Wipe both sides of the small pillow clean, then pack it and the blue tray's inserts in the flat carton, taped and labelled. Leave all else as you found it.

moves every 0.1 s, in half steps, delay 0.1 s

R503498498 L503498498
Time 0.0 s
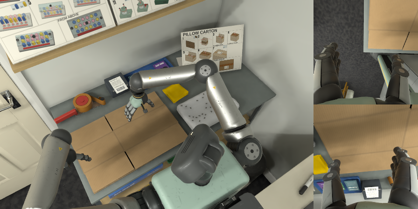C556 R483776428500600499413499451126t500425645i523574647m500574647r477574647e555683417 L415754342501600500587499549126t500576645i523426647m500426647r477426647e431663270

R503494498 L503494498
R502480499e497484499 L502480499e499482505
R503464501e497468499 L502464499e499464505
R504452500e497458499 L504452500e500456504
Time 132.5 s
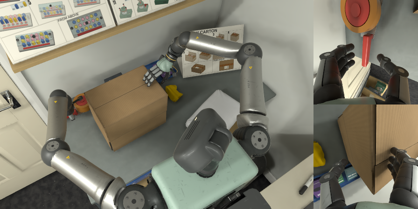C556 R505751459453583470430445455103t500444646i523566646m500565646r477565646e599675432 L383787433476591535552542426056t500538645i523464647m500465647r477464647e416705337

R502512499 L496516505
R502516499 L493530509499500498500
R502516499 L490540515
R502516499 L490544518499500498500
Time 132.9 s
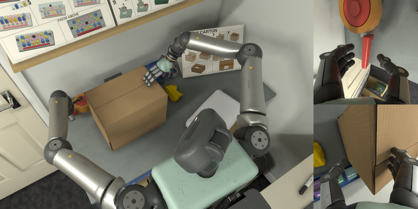C556 R505752459453583470430444455104t500444646i523567646m500566646r477565646e600676433 L382790435476591534553542426056t500538645i523464647m500464647r477464647e417708340

L490542515
L490536511
Rr500494502 L492526507
L496518505
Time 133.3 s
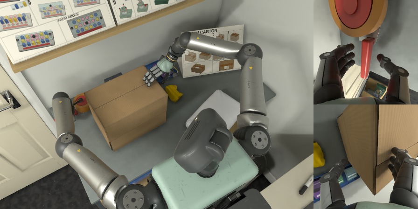C556 R505752459452582469431443455105t500444646i523568646m500567645r477567645e600676433 L379800438477591534553541426056t500538645i523464647m500464647r477464647e424713347

L499510503
hold
hold
hold
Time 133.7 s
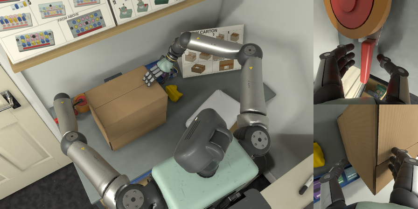C556 R505752459452582469431443455105t500444646i523568646m500567645r477567645e600676433 L378802439477591534553541426056t500538645i523464647m500464647r477464647e426715350

hold
hold
hold
L501500495
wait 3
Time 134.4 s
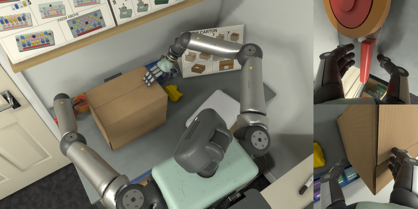C556 R505752459452582469431443455105t500444646i523568646m500567645r477567645e600676433 L378803439477591534553541426056t500538645i523464647m500464647r477464647e426715349

L502498499498500501500t500496500i500504500m500504500r500503500
Lt500495500i500505500m500505500r500505500
R501512497 Lt500495500i500505500m500505500
Lt500495500i500505500m500505500r500505500
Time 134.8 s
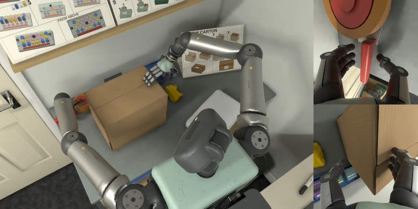C556 R505752459452582469431443455105t500444646i523568646m500567645r477567645e600676433 L378802439476591533553541425050t500535645i523467647m500468647r477467647e427715350

Lt500495500i500505500m500505500r500505500
Lt500494500i500505500m500505500r500505500
Lt500494500i500505500m500505500r500505500
Lt500494500i500505500m500505500r500505500
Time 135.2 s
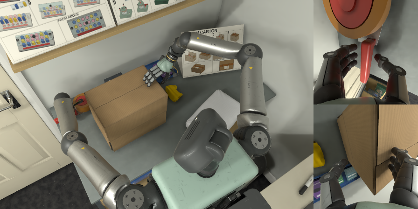C556 R505752459452582469431443455105t500444646i523568646m500567645r477567645e600676433 L378802439476591533553541425041t500530645i523472647m500472647r477472647e427715350

Lt500494500i500505500m500505500r500505500
Lt500494500i500505500m500505500r500505500
Lt500494500i500505500m500505500r500505500
Lt500499500i500505500m500505500r500505500
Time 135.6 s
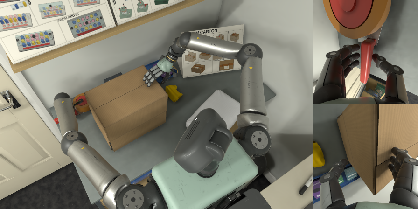C556 R505752459452582469431443455105t500444646i523568646m500567645r477567645e600676433 L378802439476591533553541425028t500524645i523478647m500479647r477478647e427715350

Li500505500m500505500r500505500
Li500505500m500505500r500505500
Li500506500m500500499r500501500
Lt500497499i500501500m500501500r500501500
Lt500487496i500504498m500505498r500504498
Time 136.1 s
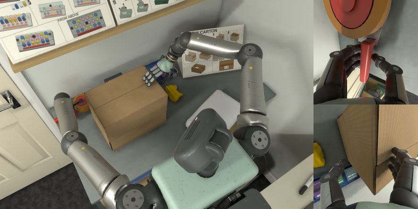C556 R505752459452582469431443455105t500444646i523568646m500567645r477567645e600676433 L378802439476591533553541425024t500524646i523484647m500483647r477483647e427715350

Lt500478492i500509496m500511497r500510497
Lt500474488i500513494m500514495r500513495
Li500513495r500513495
Lt500476489i500514495m500514495r500514495
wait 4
L500496496507500503500
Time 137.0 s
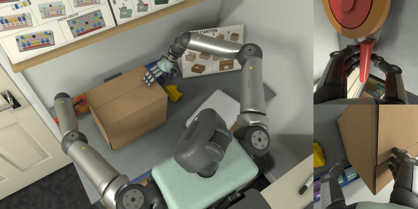C556 R505752459452582469431443455105t500444646i523568646m500567645r477567645e600676433 L378803439477591533553540425019t500520644i523484647m500484646r477484646e427715351

L499492494514500508500
L494484490524502516500
L492478491533502524500
L491476489540502528500
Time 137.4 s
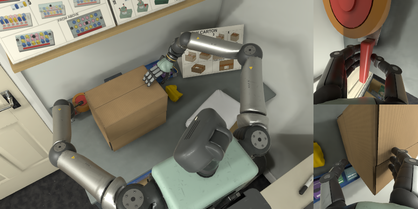C556 R505752459452582469431443455105t500444646i523568646m500567645r477567646e600676433 L377800438467582547546558433019t500520644i523484647m500484646r477484646e415716333

L495476491543504525500
L494478490544504527500
L492472491544502527500
L490444487540502525500
